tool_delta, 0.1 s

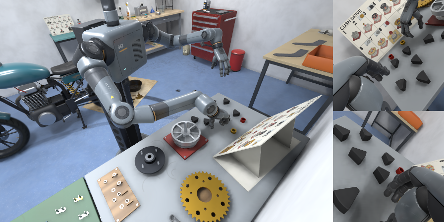R 238 619 582, 3 100 1, 90 -3 44, 48, tips 17 14 124, 26 79 125, 6 79 124, -13 40 67. L 306 483 933, 0 100 0, -37 0 93, 96, tips 17 13 122, 29 -106 123, 6 -107 125, -18 -107 121. Base. Camera 668, -4 66 75, 100 6 0

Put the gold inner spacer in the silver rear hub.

R487518500500500510499t500500500i500500500m500500500r500500500 L500500500 B500500500
